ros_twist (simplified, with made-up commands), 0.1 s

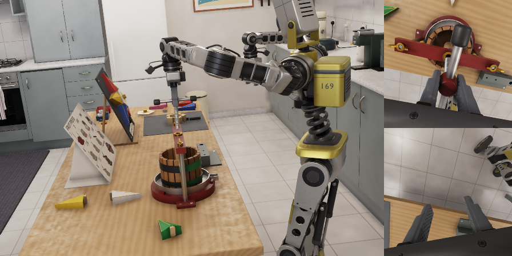R 370 -311 292, 0 0 -100, -85 53 0, 52. L 439 328 356, 0 0 -100, 53 -85 0, 26. Base. Camera -412 1814 776, 45 -84 -29, -89 -45 -8

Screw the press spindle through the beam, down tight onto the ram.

right_twist: {linear: {x: 0.000, y: 0.000, z: 0.000}, angular: {x: 0.00, y: 0.00, z: 0.00}}
right_gripper: {position: 0.052}
left_twist: {linear: {x: 0.004, y: -0.002, z: -0.067}, angular: {x: 0.00, y: 0.00, z: 0.00}}
left_gripper: {position: 0.000}
cmd_vel: {linear: {x: 0.000, y: 0.000}, angular: {z: 0.00}}
